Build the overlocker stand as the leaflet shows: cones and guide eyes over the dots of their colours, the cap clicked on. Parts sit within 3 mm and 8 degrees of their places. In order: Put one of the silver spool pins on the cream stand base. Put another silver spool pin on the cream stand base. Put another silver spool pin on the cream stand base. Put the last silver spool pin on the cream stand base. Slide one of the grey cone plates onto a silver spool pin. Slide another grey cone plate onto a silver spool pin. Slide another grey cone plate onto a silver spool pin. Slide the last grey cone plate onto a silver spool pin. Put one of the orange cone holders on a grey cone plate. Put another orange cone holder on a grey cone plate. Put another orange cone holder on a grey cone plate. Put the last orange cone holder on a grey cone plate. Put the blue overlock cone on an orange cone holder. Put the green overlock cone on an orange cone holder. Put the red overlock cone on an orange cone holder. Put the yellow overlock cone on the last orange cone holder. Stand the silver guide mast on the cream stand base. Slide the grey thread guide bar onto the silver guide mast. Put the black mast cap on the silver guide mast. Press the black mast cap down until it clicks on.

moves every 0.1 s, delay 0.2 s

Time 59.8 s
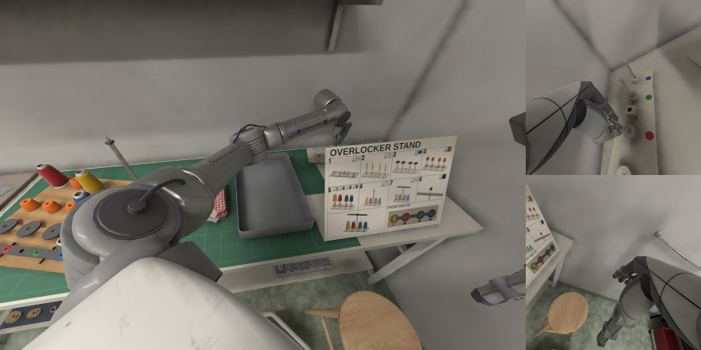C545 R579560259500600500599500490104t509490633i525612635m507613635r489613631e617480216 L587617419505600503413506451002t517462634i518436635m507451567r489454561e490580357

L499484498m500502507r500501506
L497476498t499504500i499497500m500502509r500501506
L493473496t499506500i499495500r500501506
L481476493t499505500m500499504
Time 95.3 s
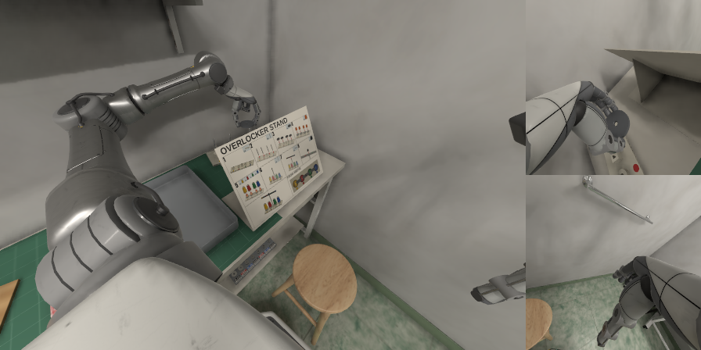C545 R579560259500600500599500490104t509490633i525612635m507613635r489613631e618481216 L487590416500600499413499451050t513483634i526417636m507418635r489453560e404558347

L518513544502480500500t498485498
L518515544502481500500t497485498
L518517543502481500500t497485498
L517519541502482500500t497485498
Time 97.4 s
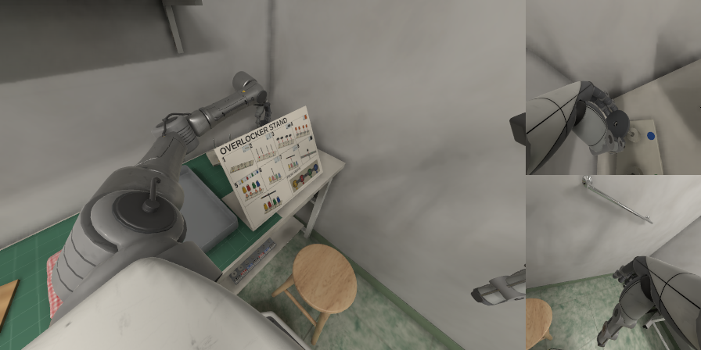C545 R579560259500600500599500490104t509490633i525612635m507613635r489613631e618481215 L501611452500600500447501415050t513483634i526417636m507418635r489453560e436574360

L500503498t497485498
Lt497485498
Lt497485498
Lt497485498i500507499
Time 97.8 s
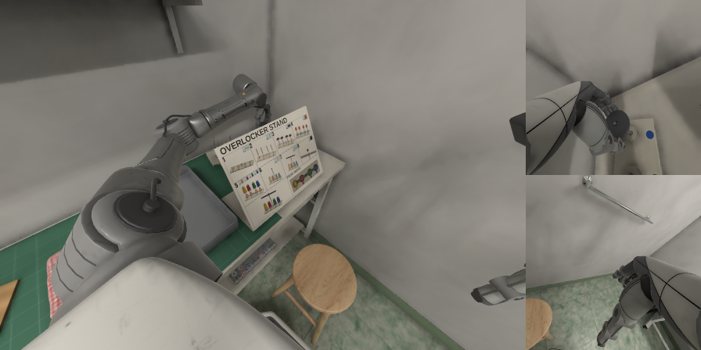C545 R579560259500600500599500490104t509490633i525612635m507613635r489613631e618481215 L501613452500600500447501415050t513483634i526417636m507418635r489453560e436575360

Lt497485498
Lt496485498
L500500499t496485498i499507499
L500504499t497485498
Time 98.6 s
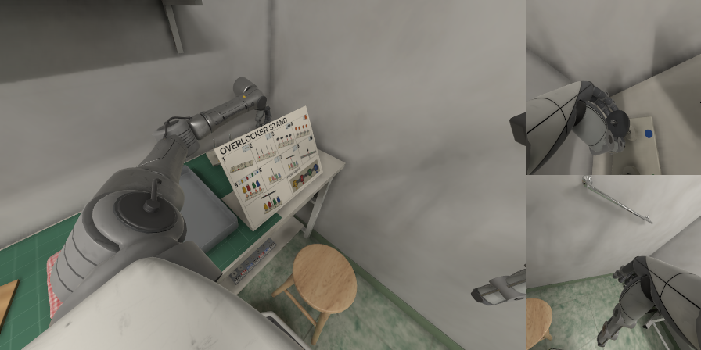C545 R579560259500600500599500490104t509490633i525612635m507613635r489613631e618481215 L501618452500600500447501415050t513483634i526417635m507418635r489453560e436577359

L499526499t497485498
L500520498t497485498
L500511498t497489499i499505500m500506499
L500505498t499496500i500502500m500502500
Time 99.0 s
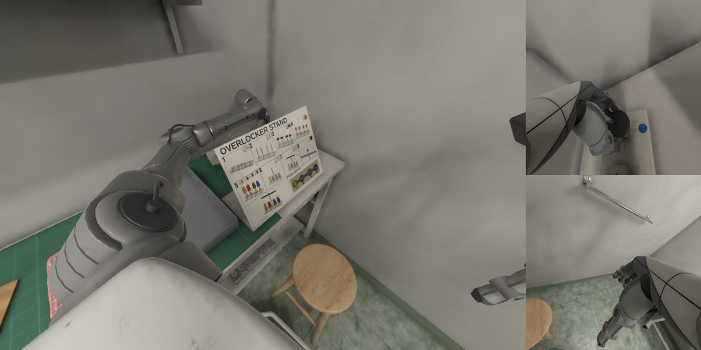C545 R579560259500600500599500490104t509490633i525612635m507613635r489613631e618481215 L501628452500600500447500415050t513483634i526417635m507418635r489453560e437582358

L500503498t500500499i500499500m500499500
Lt500501500
Li500499500m500499500
Lt500501500
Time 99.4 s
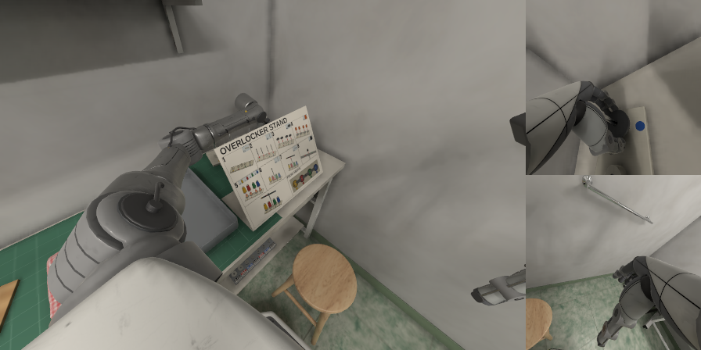C545 R579560259500600500599500490104t509490633i525612635m507613635r489613631e618481215 L501631452500600500447501415053t513485633i526415636m507416636r489453560e437584358

Lt500503500i500497500m500497500
Lt499505500i500494500m500492500r500502503
Lr500503507
Li499497500m500496500r500503507
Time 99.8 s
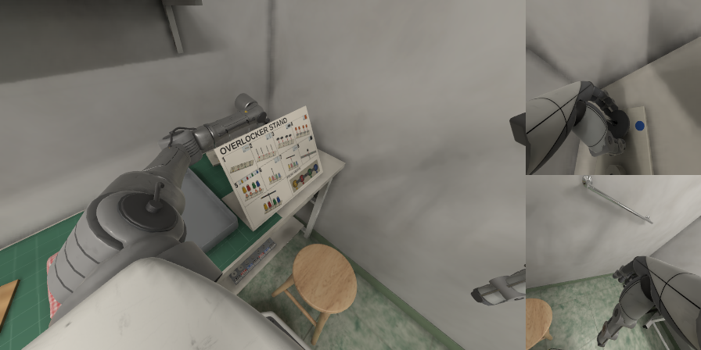C545 R579560259500600500599500490104t509490633i525612635m507613635r489613631e618481215 L501630452500600500447501415059t512487634i526412636m507412636r489453561e437584358

L500498499t500500501r500501506
L500491499t500502500i499497500m500498500r500500504
L500482498r500500503
L500468497
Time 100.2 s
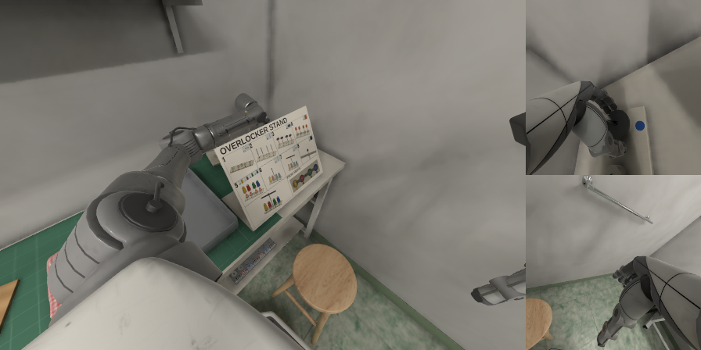C545 R579560259500600500599500490104t509490633i525612635m507613635r489613631e618481215 L501630452500600500447500415066t512490634i526408636m507408636r489456569e437583358

L499459496e496479505
L497453488500503500500r500500501
L495454478499507500500
L493462470499512500500
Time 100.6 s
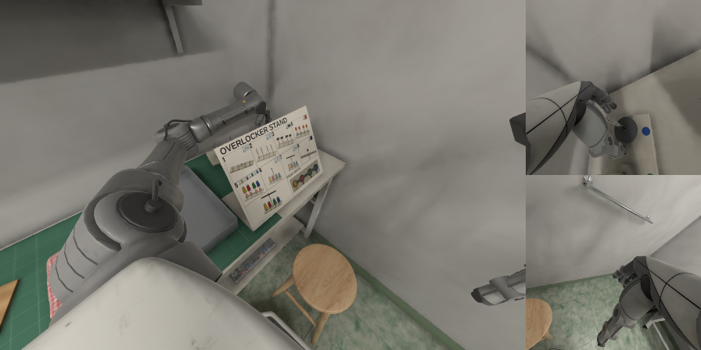C545 R579560259500600500599500490104t509490633i525612635m507613635r489613631e618481215 L500617451500600501447501415069t512492634i525406636m507406636r489456571e435578359

L491472465499516500500
L491482462499518500500
L490487462499519500500
L491491462499519500500
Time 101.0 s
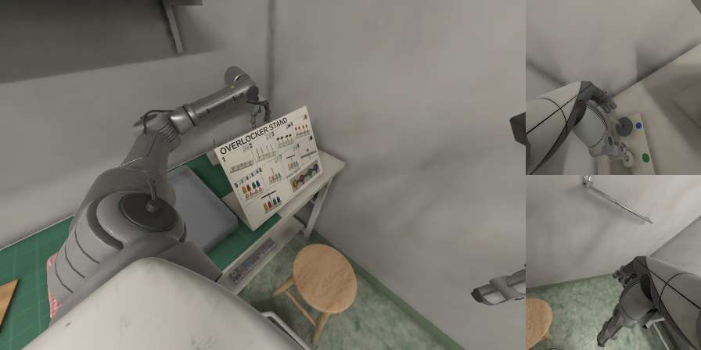C545 R579560259500600500599500490104t509490633i525612635m507613635r489613631e618481215 L497603437500600501430500429069t512491634i525406636m507406636r489456571e421569355

L491493462499519500500
L491493462499519500500
L490493462499519500500
L490493462499519500500
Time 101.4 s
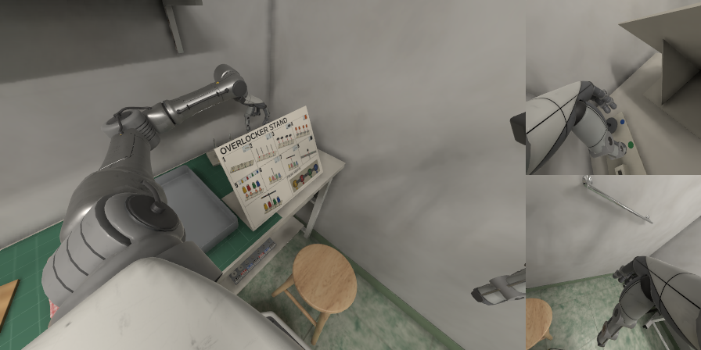C545 R579560259500600500599500490104t509490633i525612635m507613635r489613631e618481215 L494600422500600501413500450069t512491634i525406636m507406636r489456571e409565350

L491494462499519500500
L492496466499517499500
L493499471499514499500
L495504478499509500500
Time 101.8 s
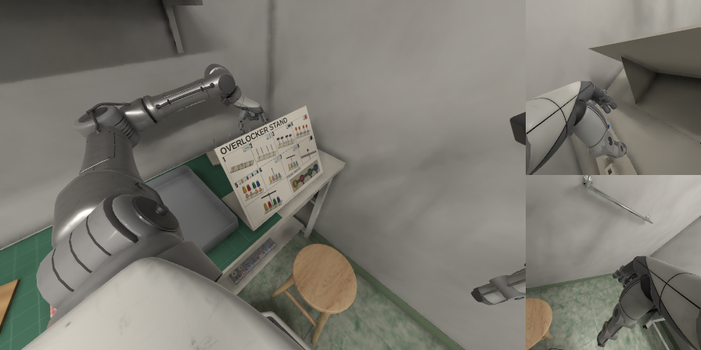C545 R579560259500600500599500490104t509490633i525612635m507613635r489613631e618481216 L490597407500600501403500474069t512491634i525406636m507406636r489456571e401560345

L497508484
L498507490499501500500
hold
hold
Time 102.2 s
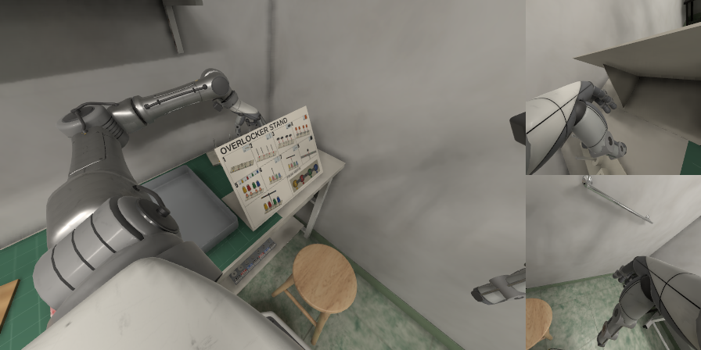C545 R579560259500600500599500490104t509490633i525612635m507613635r489613631e618481216 L488600401500600500402500482069t512491634i525406636m507406636r489456571e397559342

hold
B500500501
B499499506
B497498514
B496496523
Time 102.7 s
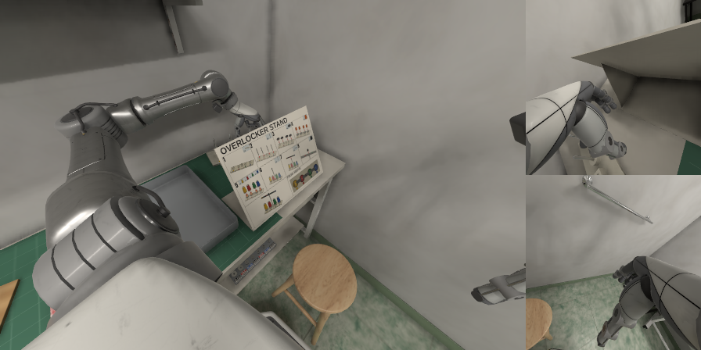C545 R579560259500600500599500490104t509490633i525612635m507613635r489613631e618481216 L488600401500600500402500482069t512491634i525406636m507406636r489456571e397559341

B494495530
B493493538
B492492545
B491491552
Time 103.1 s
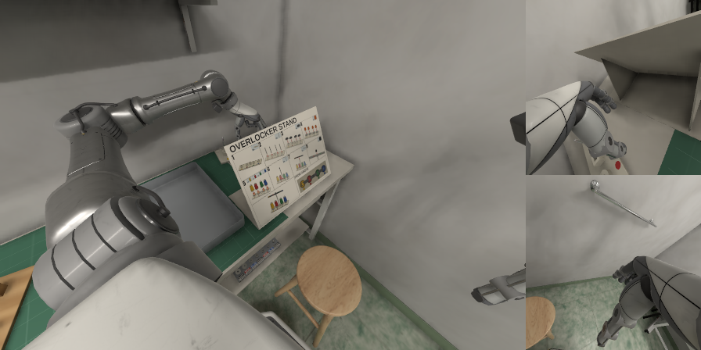C545 R579560259500600500599500490104t509490633i525612635m507613635r489613631e618481217 L488600400500600500402500482069t512491634i525406636m507406636r489456571e395559339

B489490558
B488488564
B487487569
B487487574
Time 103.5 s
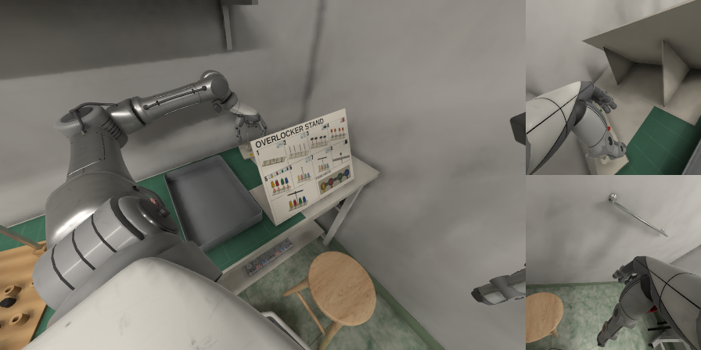C545 R579560259500600500599500490104t509490633i525612635m507613635r489613631e618481217 L488600400500600500402500482069t512491634i525406636m507406636r489456571e394559338

B486486578
B486485581
B485485584
B485485586
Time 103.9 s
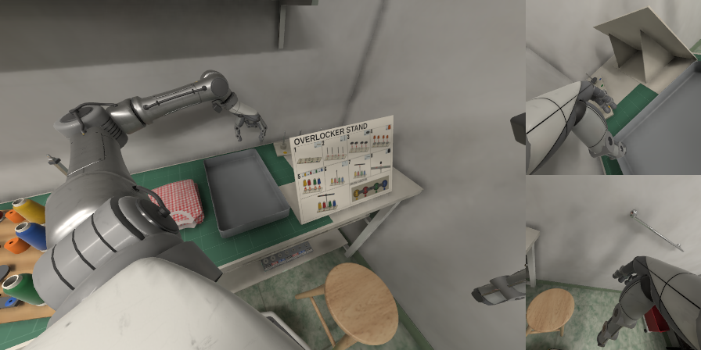C545 R579560259500600500599500490104t509490633i525612635m507613635r489613631e618481218 L488600400500600500402500482069t512491634i525406636m507406636r489456571e394559337

B485484587
B485484587
B485484587
B485484585
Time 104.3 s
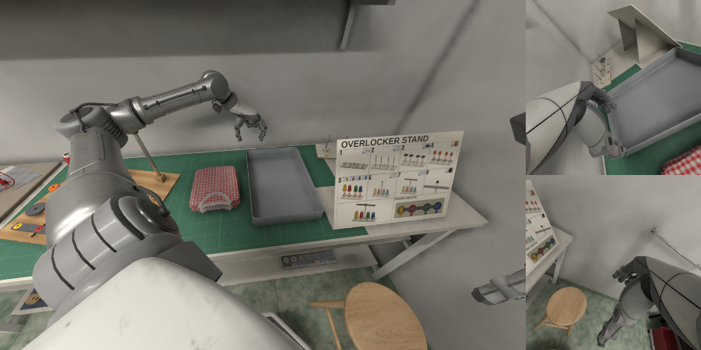C545 R579560259500600500599500490104t509490633i525612635m507613635r489613631e618481218 L488600400500600500402500482069t512491634i525406636m507406636r489456571e394559337

B485485583
B485486580
B486486577
B487486573
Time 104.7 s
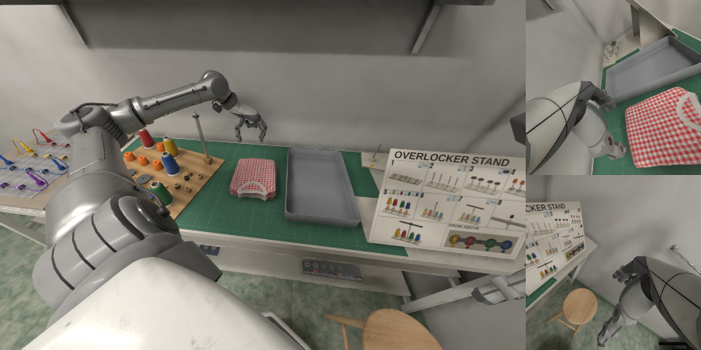C545 R579560259500600500599500490104t509490633i525612635m507613635r489613631e618481218 L488600401500600500402500482069t512491634i525406636m507406636r489456571e394559338

B488488568
B489489563
B490490557
B491491550
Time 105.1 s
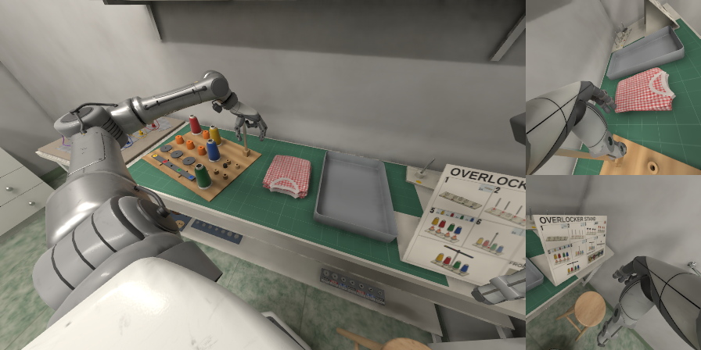C545 R579560259500600500599500490104t509490633i525612635m507613635r489613631e618481218 L488600401500600500402500482069t512491634i525406636m507406636r489456571e395559339

B492493543
B493494536
B495495528
B496496520
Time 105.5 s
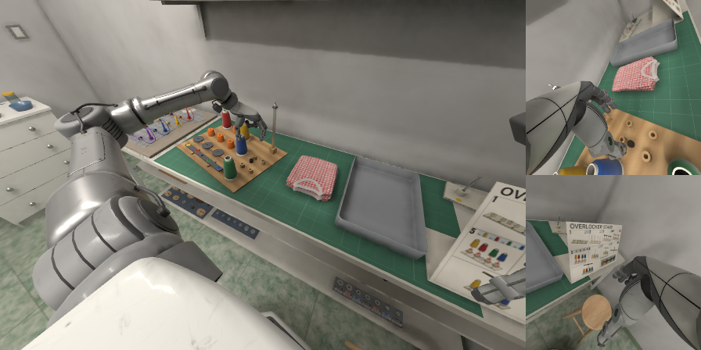C545 R579560259500600500599500490104t509490633i525612635m507613635r489613631e618481217 L488600401500600500402500482069t512491634i525406636m507406636r489456571e396559340

B498498512
hold
hold
hold
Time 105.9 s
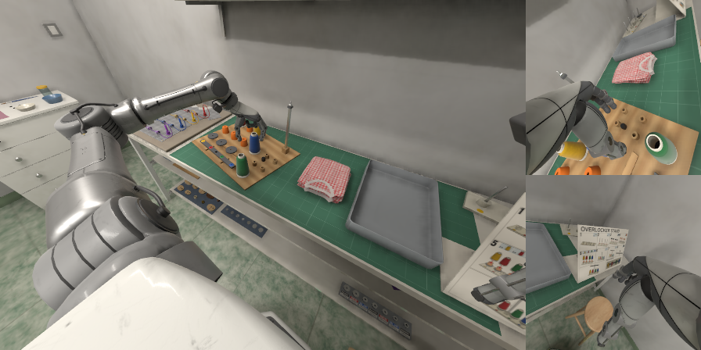C545 R579560259500600500599500490104t509490633i525612635m507613635r489613631e618481216 L488600401500600500402500482069t512491634i525406636m507406636r489456571e397559342

hold
hold
L497494501
L493492506
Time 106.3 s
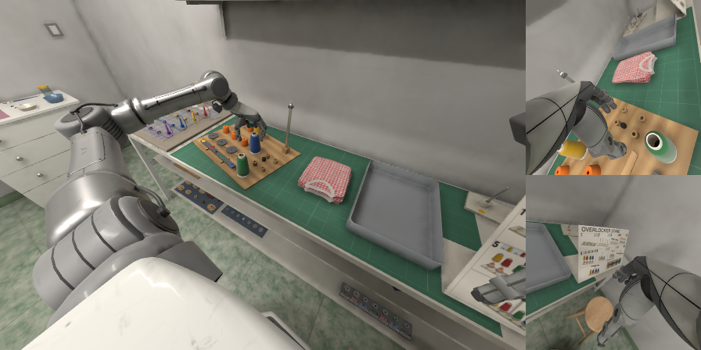C545 R579560259500600500599500490104t509490633i525612635m507613635r489613631e618481215 L488600401500600500402500482069t512491634i525406636m507406636r489456571e397559342

L485499514
L478510522500499500500
L472519528
L469524531
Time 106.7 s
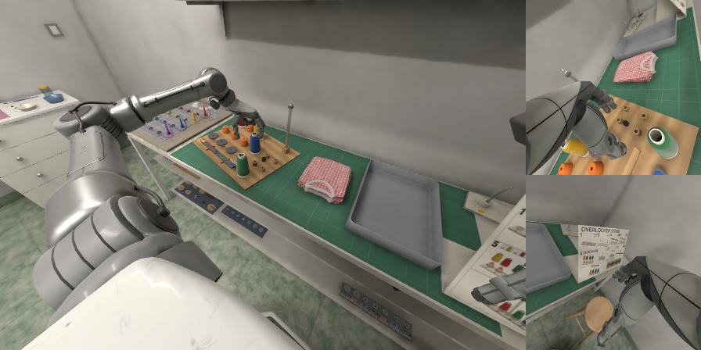C545 R579560259500600500599500490104t509490633i525612635m507613635r489613631e618481216 L484600405500600500402500482069t512491634i525406636m507406636r489456571e397560342

L467527533501499501500
L467529533
L470531530501499501500
L474531526
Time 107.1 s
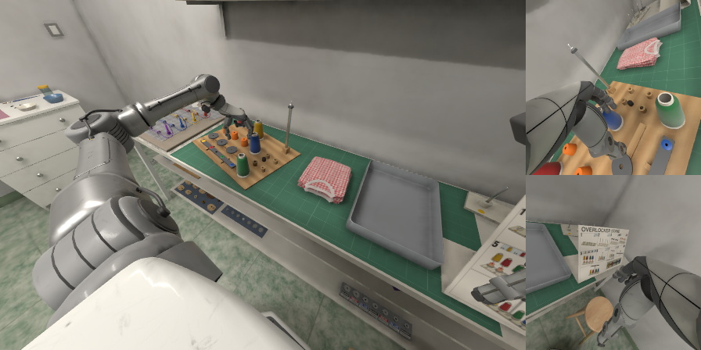C545 R579560259500600500599500490104t509490633i525612635m507613635r489613631e618481215 L471611419501600499402500481069t512491634i525406636m507406636r489456571e400567343

L482529518501499501500
L490524509
L497514502
L500505499
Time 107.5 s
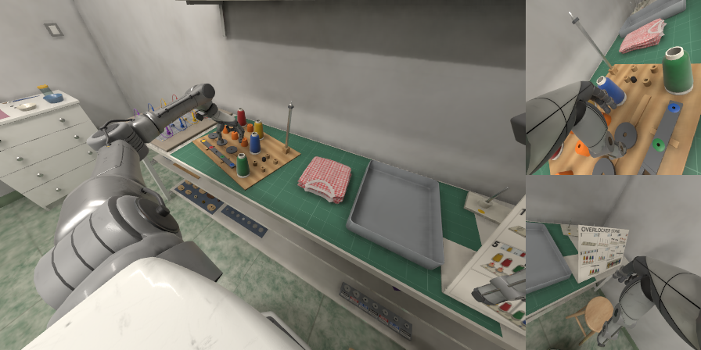C545 R579560259500600500599500490104t509490633i525612635m507613635r489613631e618481215 L461624428500600499402500480069t512491634i525406636m507406636r489456571e405574345

hold
L500499499
hold
hold
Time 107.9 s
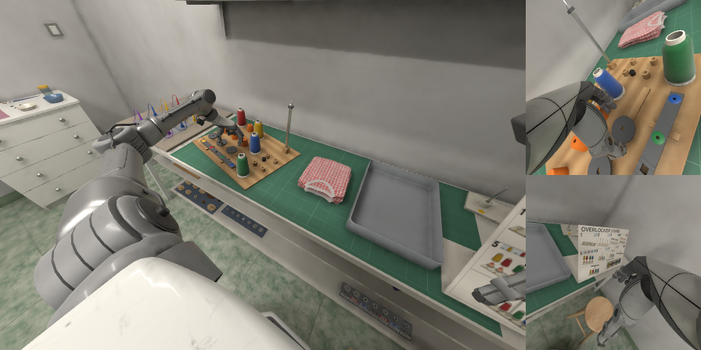C545 R579560259500600500599500490104t509490633i525612635m507613635r489613631e618481215 L461627429500600500402500480069t512491634i525406636m507406636r489456571e405575345

L500503499
L500507499
L501512500
L501515500t500498501m500502500
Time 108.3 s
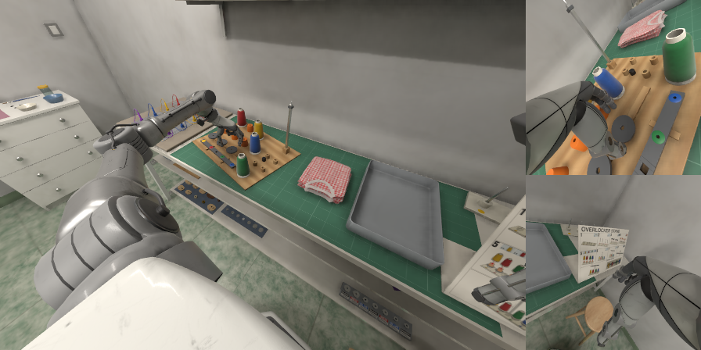C545 R579560259500600500599500490104t509490633i525612635m507613635r489613631e618481215 L461628429500600500402500479069t512491634i525406636m507406636r489456571e406576345

L501514499t501494501i500503500m500505500
L500510498t501495500
Li500503500m500505500
L500500499t500497500i500504500m500505500
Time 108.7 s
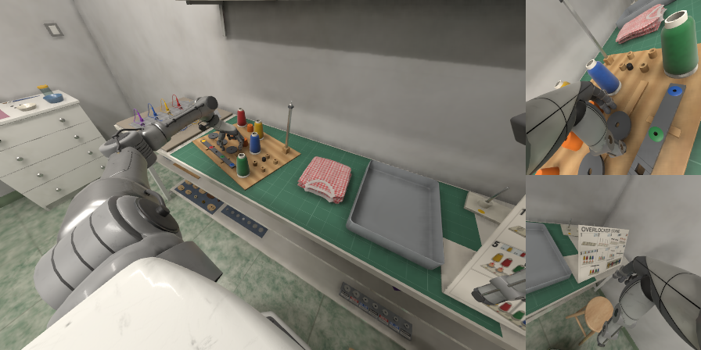C545 R579560259500600500599500490104t509490633i525612635m507613635r489613631e618481215 L461634429500600500402500480062t512487634i525408636m507410636r489456571e407579345

Lt501497500i500504500m500505500
Lt501496500i500504500m500506500
Lt501496500i500504500m500506500
Lt500501500i500505500m500501500
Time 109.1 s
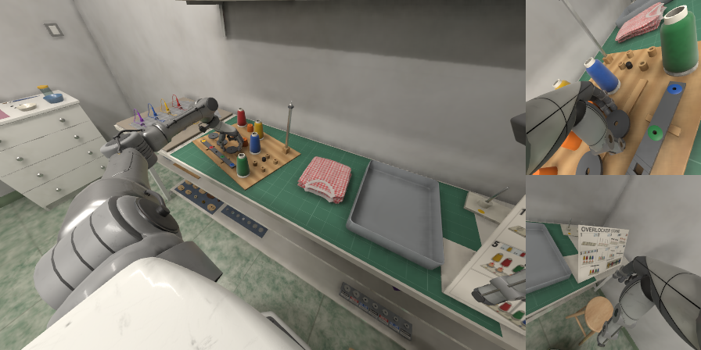C545 R579560259500600500599500490104t509490633i525612635m507613635r489613631e618481215 L461635430500600500402500479053t513484634i525413636m507416636r489456571e407579345

Li500505500
Lt500497500i500501500m500503499
Lt501490499i500502499m500505498r500500498
Lt501484498i500504499m500508498r500500497
Lt501483498i500506499r500500497
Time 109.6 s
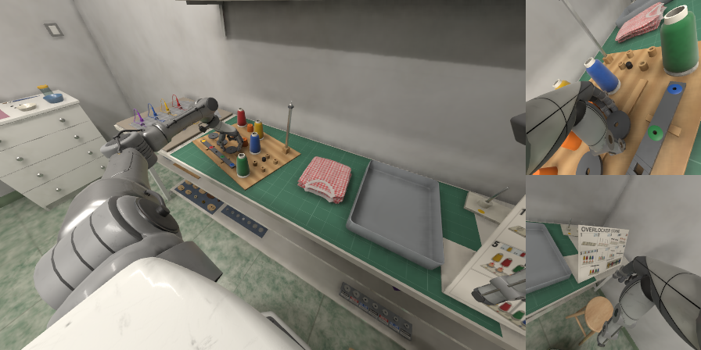C545 R579560259500600500599500490104t509490633i525612635m507613635r489613631e618481215 L461635430500600500402500479052t513485634i525416636m507418636r489456571e407579345

Lt501484498i499507499m500508498r500500497
L500497498t501485498m499509498r500500497
L500489498t501485498r500500497
L501479498t501485498r500500497e498488502
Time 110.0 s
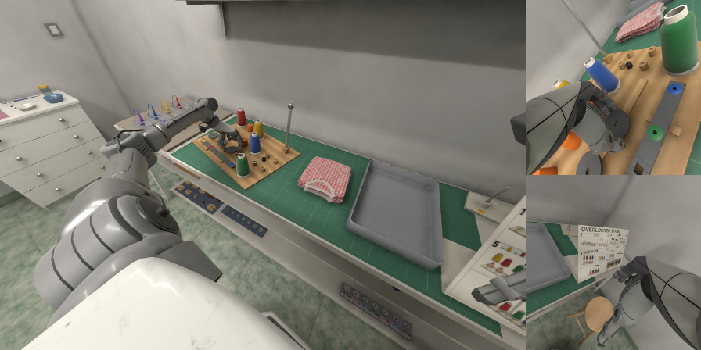C545 R579560259500600500599500490104t509490633i525612635m507613635r489613631e618481215 L461635430500600500402500479050t513483634i526416635m507418635r489456568e407579345

L505466496t501485497r500499497
L511456492t501485497r500499497
L520452486t501485497r500499497
L528455481t501485498
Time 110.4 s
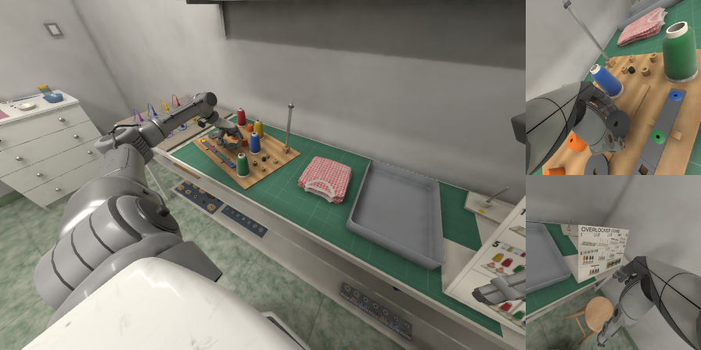C545 R579560259500600500599500490104t509490633i525612635m507613635r489613631e618481215 L462625429500600500402500479050t513483634i525416635m506418635r489456564e405572345

L536462476t501485498r500499498
L541468473499499499500t501485498
L544475471t501485498r500499499
L546479470t501485498
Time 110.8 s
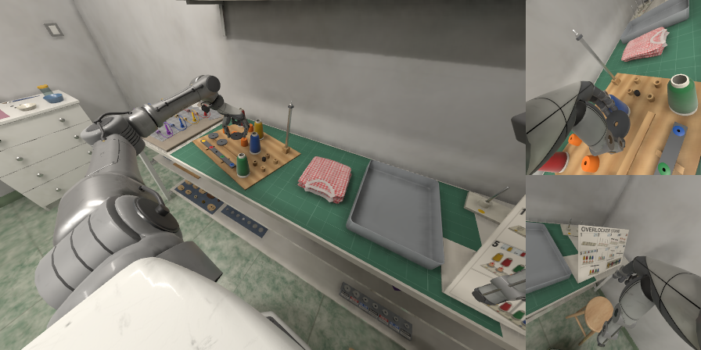C545 R579560259500600500599500490104t509490633i525612635m507613635r489613631e618481215 L475608421499600500402499479050t513483634i525416635m506418635r489454561e403565346

L547482470t501485498
L547484470t500485498e513498509
L545489471500499499500t500485498e516503510
L540493474t500485498e517506510
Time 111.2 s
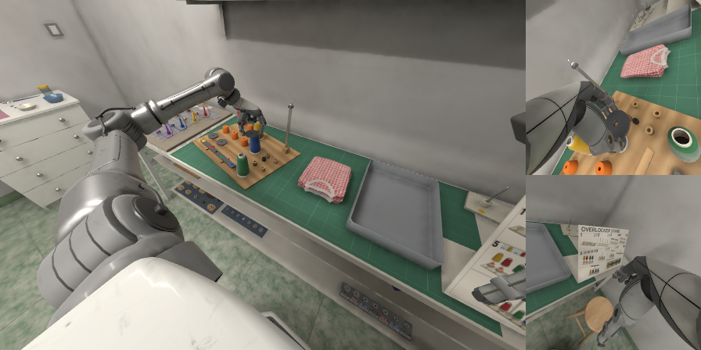C545 R579560259500600500599500490104t509490633i525612635m507613635r489613631e618481215 L494600409500600500402500478050t513483634i525416635m506418635r489454560e407564348

L530502480t500485498m500508498
L518508488t500485498
L508507493t500485498
Lt500485498
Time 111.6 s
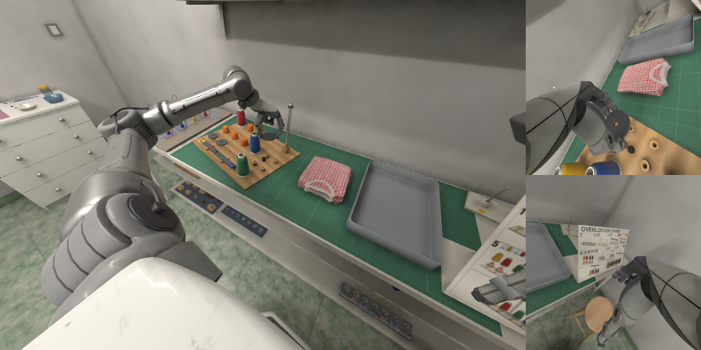C545 R579560259500600500599500490104t509490633i525612635m507613635r489613631e618481216 L509599400500600500403500478050t513483634i525416635m506418635r489454560e412567351

Lt500485498
Lt500485498
Lt500485498
L500499499t500485498 B501501496
Lt500485498 B503502488
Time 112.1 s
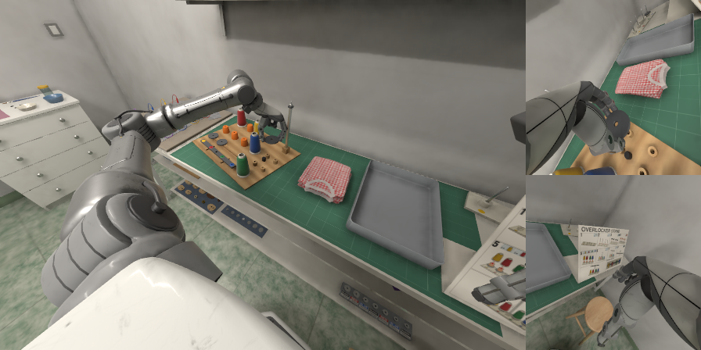C545 R579560259500600500599500490104t509490633i525612635m507613635r489613631e618481215 L510600399500600500403500478050t513483634i525416635m507418635r489454560e412567351

Lt500485498 B505504478
Lt500485498 B507505470
Lt500485498 B509507461
Lt500485498 B511508453
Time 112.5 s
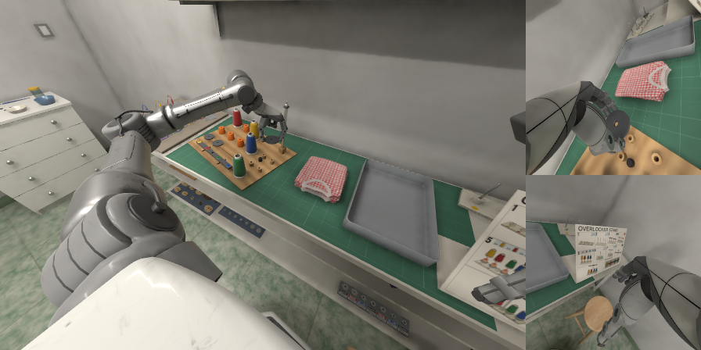C545 R579560259500600500599500490104t509490633i525612635m507613635r489613631e618481215 L510600400501600500403501478050t513483634i525416635m507418635r489454560e414568353

Lt500485498 B513509445
Lt500485498 B515510439
Lt499485498 B516511433
Lt499485498 B517512428
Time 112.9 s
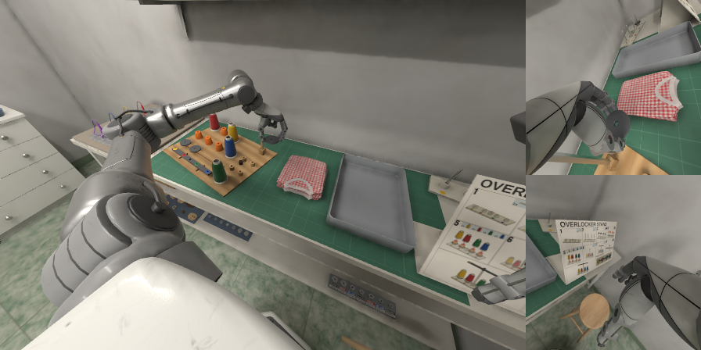C545 R579560259500600500599500490104t509490633i525612635m507613635r489613631e618481214 L510600400501600500403501478050t513483634i525416635m507418635r489454560e415568354

Lt499485498 B519512422
Lt499485498 B520513419
Lt499485498 B520513416
Lt499485498 B520513415
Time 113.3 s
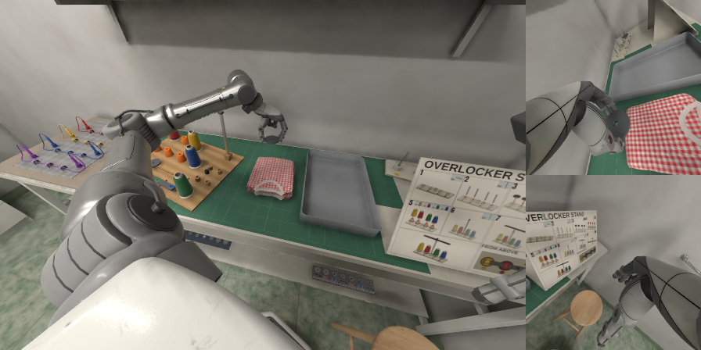C545 R579560259500600500599500490104t509490633i525612635m507613635r489613631e618481213 L510600400501600500403500478050t513483634i525416635m507418635r489454560e416568355

Lt499485498 B521513414
Lt499485498 B521514414
Lt499485498 B520514415
Lt499485498 B519513418
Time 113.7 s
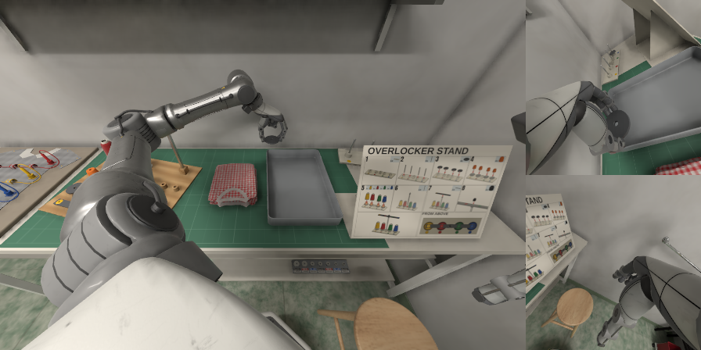C545 R579560259500600500599500490104t509490633i525612635m507613635r489613631e618481213 L510600399500600500403500478050t513483634i525416635m507418635r489454560e416567355

Lt499485498 B519512422
L500498498501500500500t499485498 B518512426
Lt499485498 B517511430
Lt499485498 B515510436
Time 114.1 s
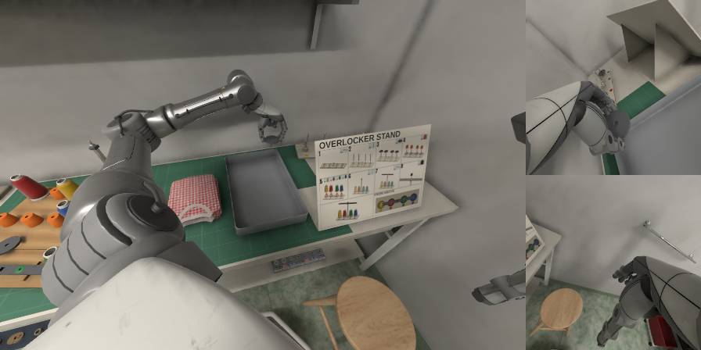C545 R579560259500600500599500490104t509490633i525612635m507613635r489613631e618481213 L510600399500600500403500478050t513483634i525416635m507418635r489454560e416567354

Lt499485498 B513509443
Lt499485498 B511509451
Lt499485498 B510507459
Lt499485498 B508506467
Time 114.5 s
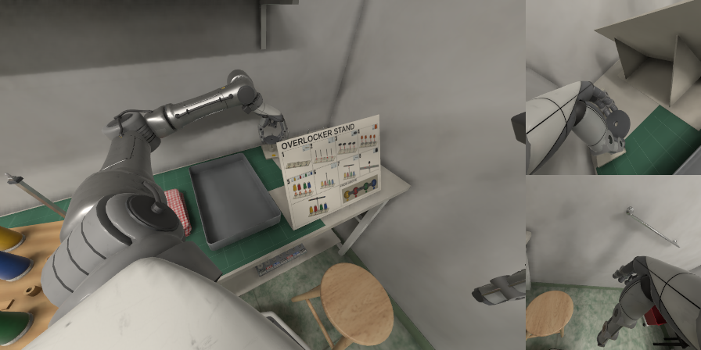C545 R579560259500600500599500490104t509490633i525612635m507613635r489613631e618481214 L510600399500600500403500478050t513483634i525416635m507418635r489454560e414567353

Lt499485498 B506504475
Lt499485498 B504503484
Lt498485498
Lt498485498
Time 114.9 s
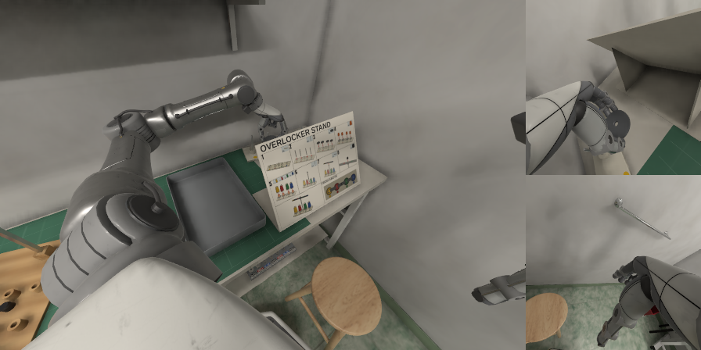C545 R579560259500600500599500490104t509490633i525612635m507613635r489613631e618481215 L510600399500600500403500478050t513483634i525416635m507418635r489454560e412567351

Lt498485498
Lt498485498
Lt498485498
Lt498485498
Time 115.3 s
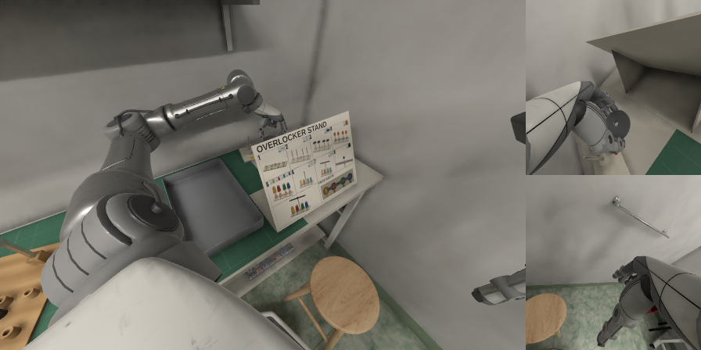C545 R579560259500600500599500490104t509490633i525612635m507613635r489613631e618481216 L510600400500600500403500478050t513483634i525416635m507419635r489454560e412567351

Lt498485498
Lt498485498
Lt498485498
Lt498485498
Lt498485498
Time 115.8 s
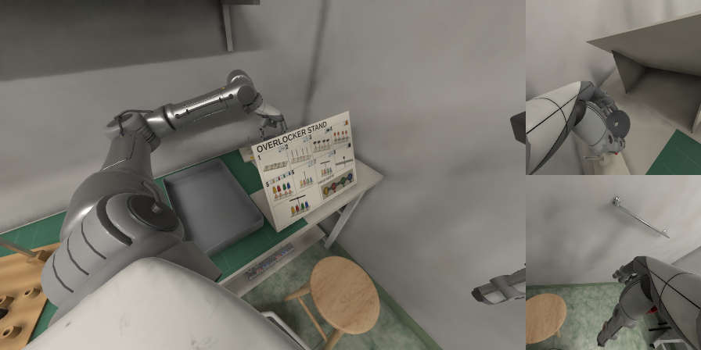C545 R579560259500600500599500490104t509490633i525612635m507613635r489613631e618481215 L510600400500600500403500478050t513483634i525416635m507419635r489454560e412567351

L501496501t498485498m501508498
L502490504t498485498
L504488507500498500500t498485498
L505491510500494500500t498484498
L507496513500489500500t498484498m499508498
